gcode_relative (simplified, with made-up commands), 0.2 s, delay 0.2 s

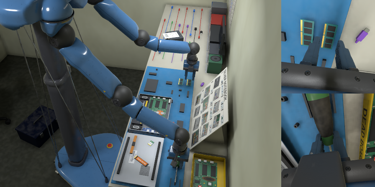R 624 -345 23, 0 0 -100, 100 -1 0, 24. L 630 312 63, 0 0 -100, 100 0 0, 36. Base. Camera 624 -1194 1259, -15 73 -67, 98 20 -1

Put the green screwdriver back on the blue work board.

T1 G91 G1 X0.0 Y0.0 Z0.0 A0.0 B0.0 C0.0 S41.9
